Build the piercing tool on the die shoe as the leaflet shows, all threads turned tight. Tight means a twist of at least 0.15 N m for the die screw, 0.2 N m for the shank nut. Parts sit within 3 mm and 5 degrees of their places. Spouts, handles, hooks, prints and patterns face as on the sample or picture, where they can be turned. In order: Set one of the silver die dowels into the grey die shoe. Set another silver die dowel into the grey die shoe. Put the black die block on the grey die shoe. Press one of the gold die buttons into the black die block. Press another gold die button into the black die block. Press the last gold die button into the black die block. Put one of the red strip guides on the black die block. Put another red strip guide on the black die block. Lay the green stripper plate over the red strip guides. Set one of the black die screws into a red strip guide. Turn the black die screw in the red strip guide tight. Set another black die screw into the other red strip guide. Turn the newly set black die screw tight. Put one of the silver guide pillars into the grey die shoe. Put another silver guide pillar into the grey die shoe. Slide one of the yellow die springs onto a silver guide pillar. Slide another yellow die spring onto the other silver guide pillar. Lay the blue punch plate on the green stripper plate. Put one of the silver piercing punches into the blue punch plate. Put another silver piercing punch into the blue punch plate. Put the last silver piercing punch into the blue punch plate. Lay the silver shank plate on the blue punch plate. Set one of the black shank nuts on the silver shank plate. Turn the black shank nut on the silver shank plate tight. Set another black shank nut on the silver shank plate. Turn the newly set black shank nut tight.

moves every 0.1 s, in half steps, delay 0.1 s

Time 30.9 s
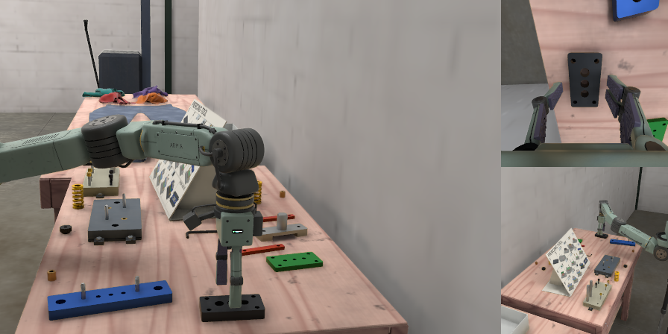C514 R493610473500600500484500599074e427560533

R500502500
hold
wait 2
R500506500
R500512500
R500524500
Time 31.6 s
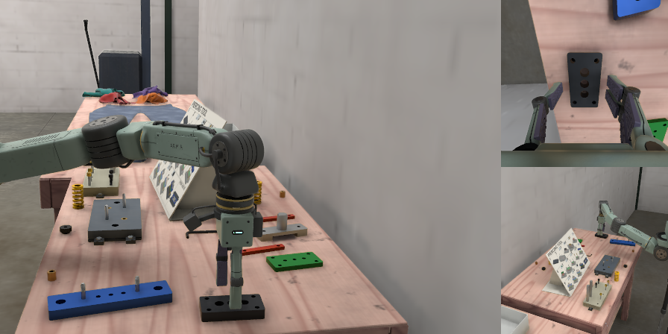C514 R493611473500600500484500599074e427561533

R500530500
R500526500
R500518500
hold
hold
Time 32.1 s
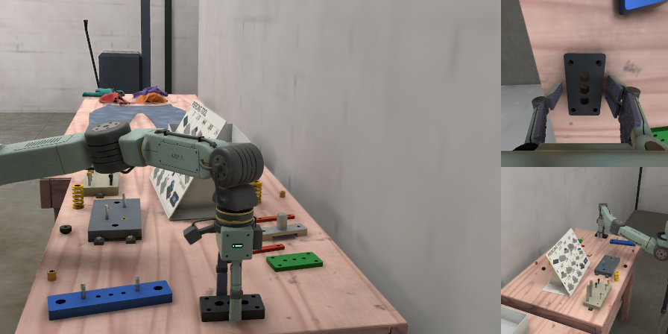C514 R493617473500600500484500599074e428564534

R500500500
R500500500500502500478
hold
R500500500500500500500
hold
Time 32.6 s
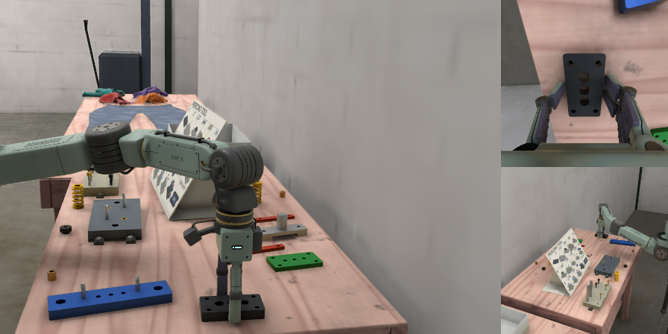C514 R493617473500600500485500599064e428564535

hold
hold
hold
hold
R500500500500500500492
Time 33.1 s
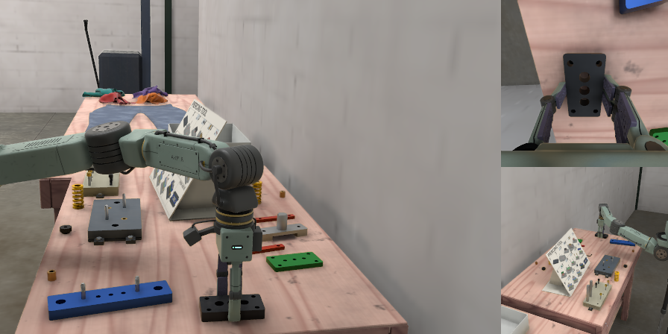C514 R493617473500600500485500599058e428564535

hold
R500494500
R500484500
R495474507500504500500
R486468517498510499500
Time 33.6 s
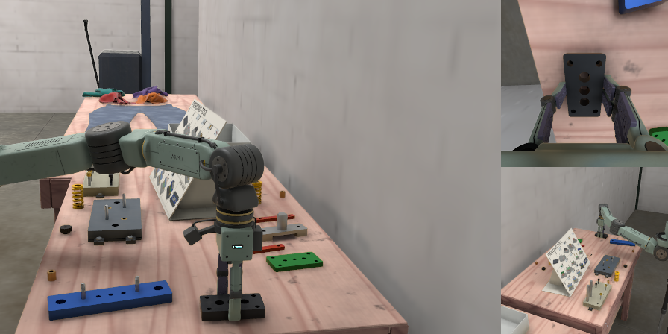C514 R493616473500600500485500599058e428564535

R474468536500520500500e490470552
R461466555500532500500
R449466572500538500500
R439466586500540500500
R435466591500540503500e466480610
